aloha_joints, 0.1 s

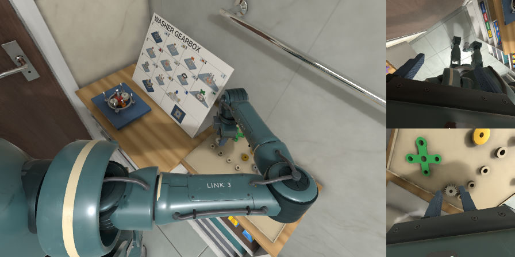R joints 88 92 -102 102 -93 76 -82, 349 -505 43, 0 0 -100, -100 -5 0, 37. L joints 167 54 -110 109 -33 115 -119, 240 243 453, 0 0 -100, 0 -100 0, 110. Torso joints 372. Base. Camera -56 -344 679, 57 -7 -82, -2 -100 8
[2.906, 0.942, -1.925, 1.911, -0.575, 2.013, -2.077, 1.00, 1.531, 1.605, -1.777, 1.786, -1.623, 1.328, -1.431, 0.34, 0.372, 0.000, 0.000, 0.000]

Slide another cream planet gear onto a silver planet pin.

[2.906, 0.942, -1.925, 1.911, -0.575, 2.013, -2.077, 1.00, 1.510, 1.594, -1.791, 1.778, -1.637, 1.295, -1.432, 0.34, 0.372, 0.000, 0.000, 0.000]
